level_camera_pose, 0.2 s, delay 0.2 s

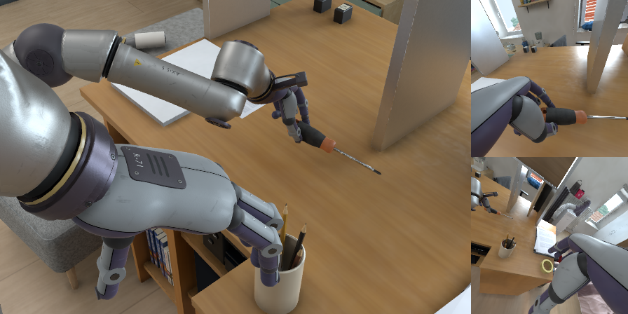R -44 367 263, 0 100 0, 95 0 33, 106, tips 16 -12 136, 28 115 137, 6 116 138, -18 116 134. L 129 685 812, 38 91 -15, -23 -6 -97, 3, tips 12 -32 136, 24 -72 138, 6 -31 81, -11 -28 71. Camera 1606, 0 68 73, 100 0 0
R489592316500600500595500533106t500500500i500500500m500500500r500500500 L532671453538591485477494403003t500500500i500500500m500500500r500500500

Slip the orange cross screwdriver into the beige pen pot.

L526652445521597488456498410000t511465486i497535483m500499498r500499499
